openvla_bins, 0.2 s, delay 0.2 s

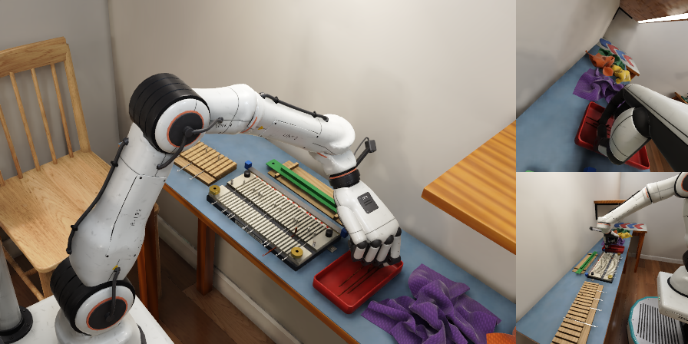R 246 195 1259, 0 80 60, 60 48 -64, 0, tips 24 56 154, 27 77 157, 9 63 89, -15 60 80, -31 60 72. Base. Camera 936, 8 -78 -62

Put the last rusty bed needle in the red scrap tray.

121 113 120 128 128 128 5 128 129 129 128 128 128 128 128 134 128 127 133 129 127 131 128 128 128
